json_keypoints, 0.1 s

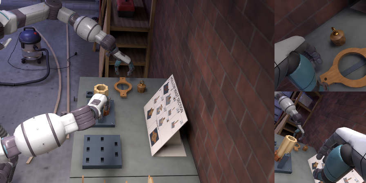R 705 -261 325, 16 47 -87, 29 82 50, 27, tips 22 34 153, 30 81 155, 6 81 155. L 779 475 76, 0 -1 -100, -100 -8 0, 54, tips 21 -21 153, 30 -95 154, 5 -96 155. Base. Camera 821 -1391 1273, 3 81 -59, 100 2 8
{"right": {"points": [685.8, -318.1, 428.5, 698.5, -280.2, 313.0, 712.0, -242.2, 336.4], "thumb": [21.8, 34.1, 153.1], "index": [30.1, 80.9, 154.6], "middle": [6.1, 81.3, 154.6]}, "left": {"points": [779.6, 475.7, 196.3, 742.1, 472.1, 76.5, 816.3, 477.8, 76.2], "thumb": [21.5, -20.7, 153.0], "index": [30.1, -95.4, 154.4], "middle": [5.4, -95.6, 154.7]}, "base": [0.0, 0.0, 0.000]}

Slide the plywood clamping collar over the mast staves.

{"right": {"points": [686.1, -317.8, 428.1, 698.7, -280.1, 312.5, 712.3, -241.8, 336.0], "thumb": [21.9, 33.6, 153.0], "middle": [6.1, 82.0, 153.8]}, "left": {"points": [780.2, 477.6, 171.3, 742.8, 473.7, 51.5, 816.7, 480.1, 51.2], "thumb": [21.8, -20.8, 153.0]}, "base": [-0.1, -0.1, 0.000]}
